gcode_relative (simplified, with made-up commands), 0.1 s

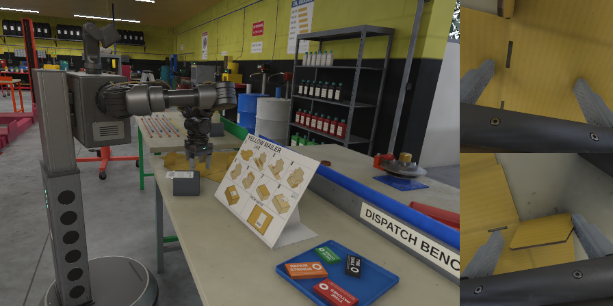R 451 -197 850, -2 0 -100, -99 -15 2, 89. L 547 16 815, 7 1 -100, 15 -99 0, 104. Base. Camera -288 -1354 1327, 60 75 -28, 79 -61 5

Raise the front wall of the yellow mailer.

T1 G91 G1 X7.2 Y1.8 Z8.7 A0.0 B0.0 C0.0 S88.4
T2 G91 G1 X0.0 Y0.0 Z0.0 A0.0 B0.0 C0.0 S104.0
